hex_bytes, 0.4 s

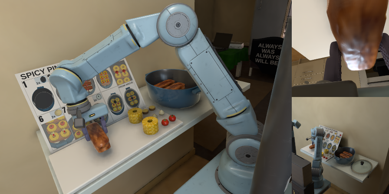R -222 355 460, 9 98 -15, 85 0 52, 47. Camera 432, -5 46 89, 99 11 0

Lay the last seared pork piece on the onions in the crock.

8AFC4A68B88E800B53664
